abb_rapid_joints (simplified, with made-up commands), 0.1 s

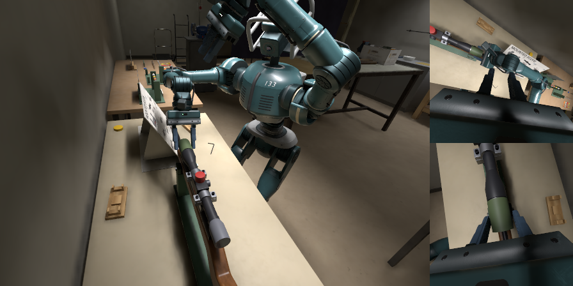R joints 90 22 -78 90 -95 71 0, 531 31 215, 27 46 -85, 92 -40 8, 48. L joints 129 23 -76 75 -65 93 55, 454 32 509, 31 -41 -86, -22 -91 35, 30. Torso joints 331. Base. Camera 878 526 629, -59 -59 -55, -74 67 7
T_ROB_R: MoveAbsJ [89.6,22.1,-77.7,89.8,-95.0,70.5,0.0], v10, fine, tool0;
T_ROB_R: g_MoveTo 48.5;
T_ROB_L: MoveAbsJ [128.5,23.3,-76.4,75.3,-64.7,93.3,54.7], v10, fine, tool0;
T_ROB_L: g_MoveTo 30.3;
Set_torso [330.8];
Set_base [0.0,0.0,0.0];

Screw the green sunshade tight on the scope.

T_ROB_R: MoveAbsJ [94.1,22.2,-86.6,103.4,-119.8,69.6,11.7], v600, fine, tool0;
T_ROB_L: MoveAbsJ [128.6,23.3,-76.5,75.2,-64.8,93.3,54.6], v10, fine, tool0;
Set_base [0.0,-0.1,0.0];
